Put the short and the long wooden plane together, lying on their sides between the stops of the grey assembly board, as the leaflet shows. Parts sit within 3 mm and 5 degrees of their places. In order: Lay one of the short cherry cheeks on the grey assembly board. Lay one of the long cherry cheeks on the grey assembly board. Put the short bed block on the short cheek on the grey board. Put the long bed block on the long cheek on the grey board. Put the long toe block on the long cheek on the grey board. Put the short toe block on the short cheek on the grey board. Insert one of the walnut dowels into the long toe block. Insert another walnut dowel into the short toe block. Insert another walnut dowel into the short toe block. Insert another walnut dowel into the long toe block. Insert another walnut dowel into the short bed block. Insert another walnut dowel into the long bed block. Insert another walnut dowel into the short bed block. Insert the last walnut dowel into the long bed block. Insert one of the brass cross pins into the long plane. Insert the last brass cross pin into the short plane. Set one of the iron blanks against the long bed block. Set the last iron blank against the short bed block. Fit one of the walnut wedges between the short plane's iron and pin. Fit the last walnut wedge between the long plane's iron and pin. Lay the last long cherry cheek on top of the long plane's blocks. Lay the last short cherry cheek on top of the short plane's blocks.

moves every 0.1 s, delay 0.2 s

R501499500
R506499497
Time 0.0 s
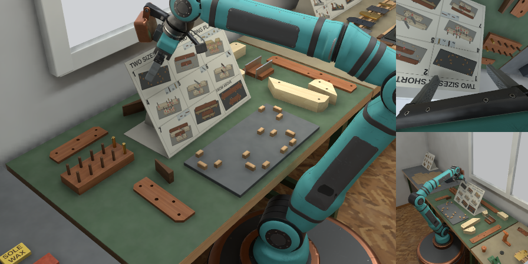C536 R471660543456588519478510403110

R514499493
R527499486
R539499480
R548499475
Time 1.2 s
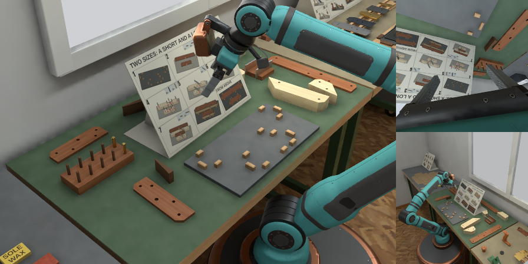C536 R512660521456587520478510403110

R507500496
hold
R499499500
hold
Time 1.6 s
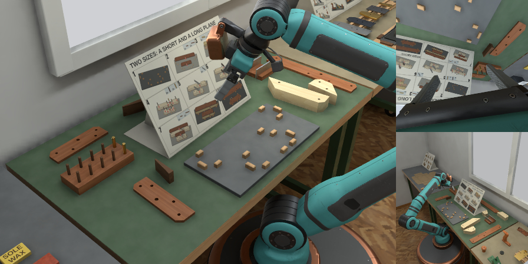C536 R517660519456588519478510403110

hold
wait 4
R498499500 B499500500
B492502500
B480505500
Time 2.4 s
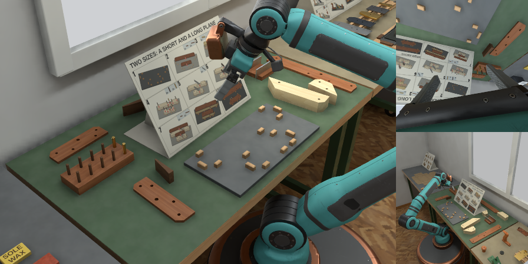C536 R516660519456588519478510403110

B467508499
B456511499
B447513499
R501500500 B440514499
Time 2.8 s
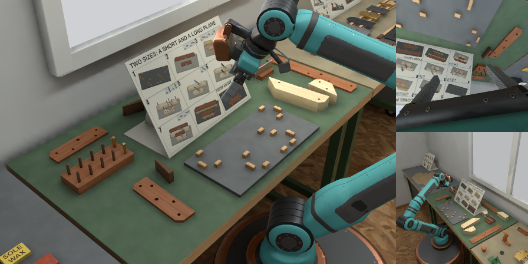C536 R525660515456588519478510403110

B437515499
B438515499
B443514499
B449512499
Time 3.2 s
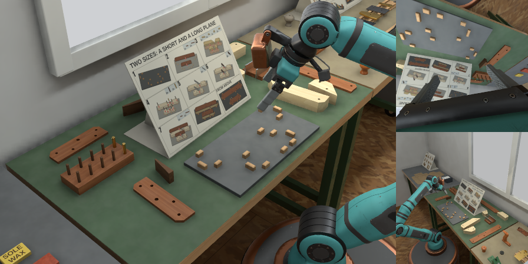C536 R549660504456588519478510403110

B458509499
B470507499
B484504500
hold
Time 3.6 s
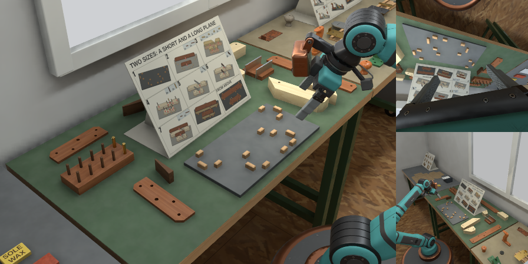C536 R568660496456588520477510403110

hold
hold
hold
R491503498
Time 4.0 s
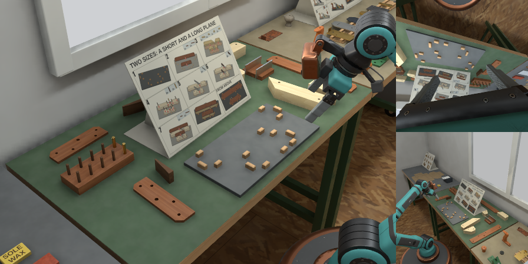C536 R569660495456588519477510403110

R480508496500501499474
R466515493499503497500
R456520490498505496500
R449523488496507494500
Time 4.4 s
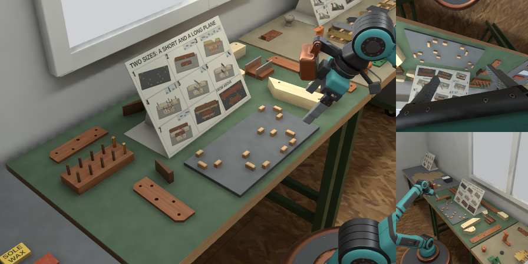C536 R566662494457588520477510403095

R446525487495509493500
R445525486495510492500
R445525485495511492500
R446525485494511492500
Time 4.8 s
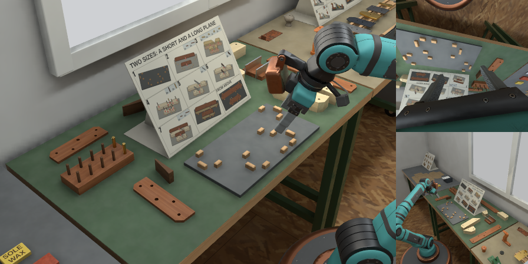C536 R547671489466592520468508406084

R446525486494511493500
R446525486494511493500
R446524485494511493500
R446524485493511493500
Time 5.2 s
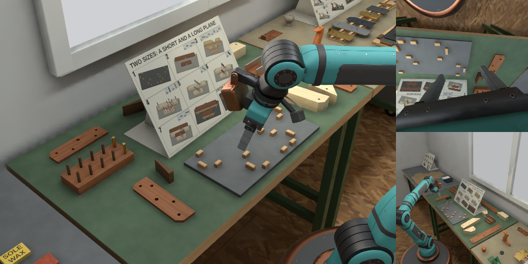C536 R527680484478596517455506411084

R447524485493510493500
R447524485493510494500
R447524485493510494500
R448525485493511495500
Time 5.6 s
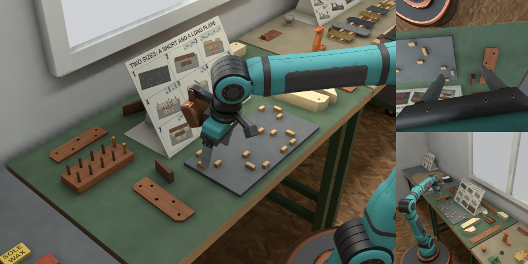C536 R506690478490599511443504418084

R449526485492510495500
R456529487494508496500
R464531490496506497500
R479528494498503499500
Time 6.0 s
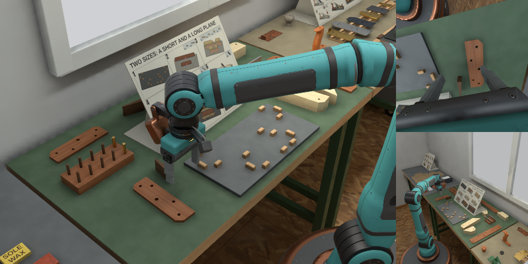C536 R486699473498600503433501426084

R490523497
R498513500
hold
hold
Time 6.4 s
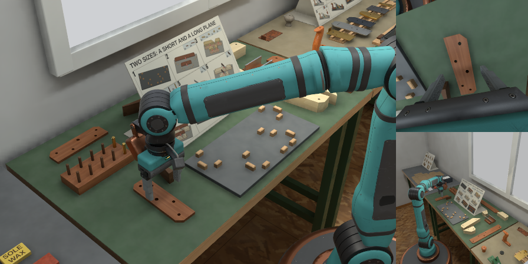C536 R479710471501600500430501428084

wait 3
R502498500
R503498500
hold
hold
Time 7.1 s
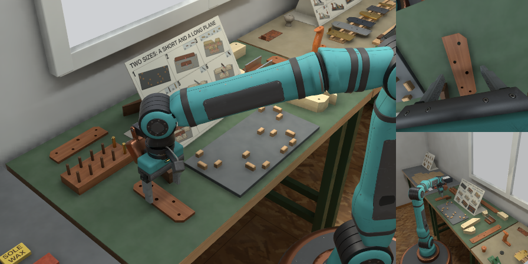C536 R478710471500600500430500428084

hold
R501505500
R501511500
R501517500
R500518500
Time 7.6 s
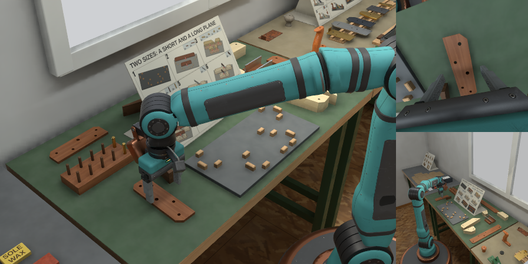C536 R479711471500600500430500428084

R500516500
R501513500
R501508501
R501505501
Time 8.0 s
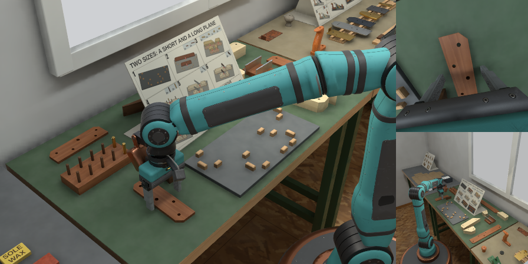C536 R479718471500600500430500428084

hold
hold
hold
R501499500499500500460
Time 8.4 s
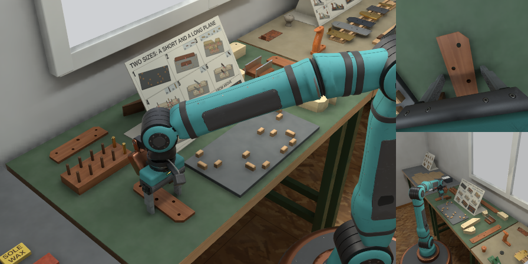C536 R479720471500600500430500428084

R501499500499500500460
R501499500500501500460
hold
R501498500500500500500
hold
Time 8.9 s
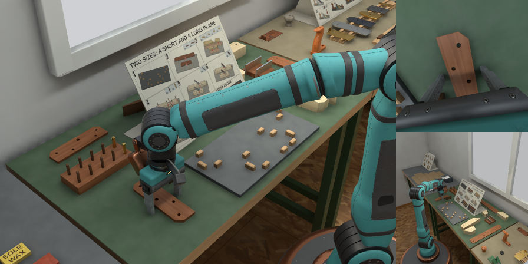C536 R479720471500600500430500429084

R501499500500500500460
R501499500500500500460
R501499500500500500490
R501499500500500500490
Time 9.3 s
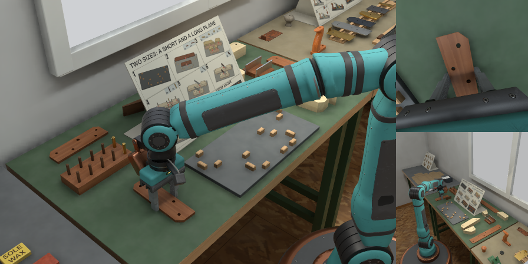C536 R479720471500600500430500429055

R501499500500500500490
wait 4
R501489501
R502479501500501500500
R505467503500505501500
R509462505500508501500
R514462509500512500500
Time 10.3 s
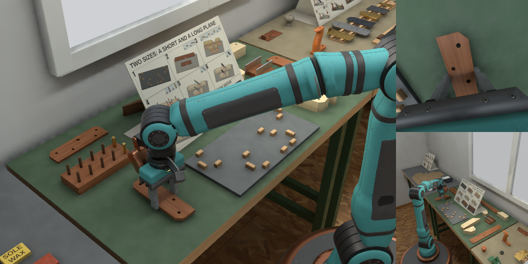C536 R479716471500600500429500429055

R518466512500515499500
R523472516500518499500
R528475519500520500500
R534481522500522500500
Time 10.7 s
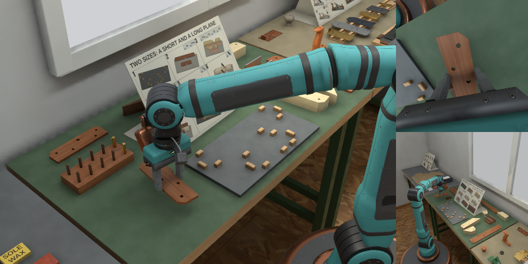C536 R484703474500600499419500442055

R539485525500523500500
R543491528500525500500
R546495531501527500500
R549500533501529499500
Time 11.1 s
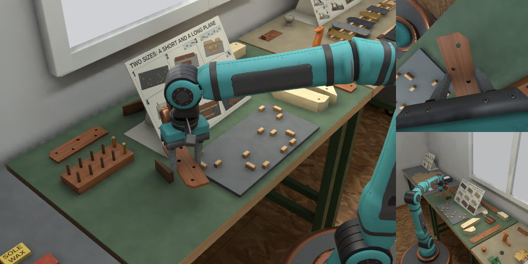C536 R497696483500600499406499467055

R552503534501530499500
R553506534500530499500
R554508535500530499500
R553508535501531499500
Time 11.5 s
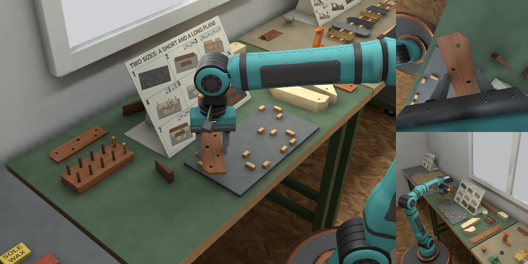C536 R515697495500600499400500504055

R553509535501531499500
R553509535501530499500
R551512534501528499500
R545516529501522499500
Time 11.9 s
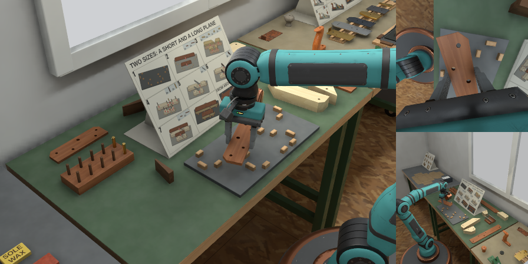C536 R534700508499600498410500543055

R536521523501515499500
R523522515501508500500
R512520508501504500500
R504513503
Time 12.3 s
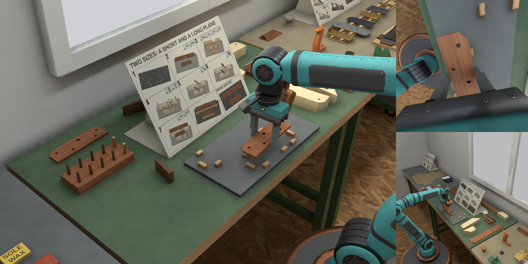C536 R550707518499600498424501565055

R502506501
hold
hold
hold
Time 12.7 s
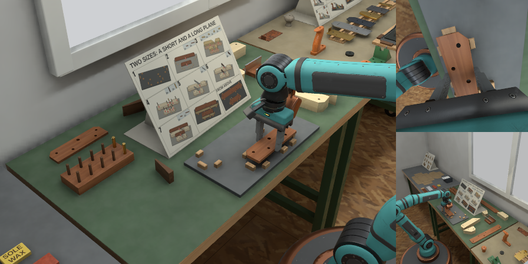C536 R551711519499600499426500567055

R500501500
R499503500
R499505500
R500505500
R501506500
